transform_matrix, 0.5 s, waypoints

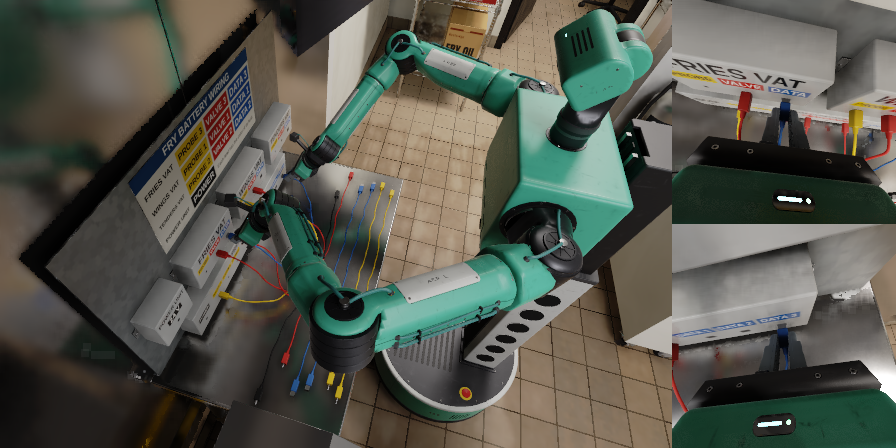R 728 -165 61, 61 0 -79, -1 -100 0, 14. L 728 216 209, 61 -1 -79, -2 -100 0, 14. Base. Camera 366 726 1043, 12 -60 -79, -96 -27 5
right matrix: 0.789 -0.011 0.614 0.728 -0.010 -1.000 -0.005 -0.165 0.614 -0.003 -0.789 0.061; gripper: 0.014
left matrix: 0.789 -0.017 0.614 0.728 -0.014 -1.000 -0.010 0.216 0.614 -0.001 -0.790 0.209; gripper: 0.014
base: 0.000 0.000 0.000

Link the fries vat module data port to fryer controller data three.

right matrix: 0.788 -0.011 0.616 0.741 -0.016 -1.000 0.002 -0.165 0.616 -0.011 -0.788 0.061; gripper: 0.000
left matrix: 0.793 -0.016 0.610 0.743 -0.007 -1.000 -0.017 0.216 0.610 0.009 -0.793 0.208; gripper: 0.000
base: 0.000 0.000 -0.001
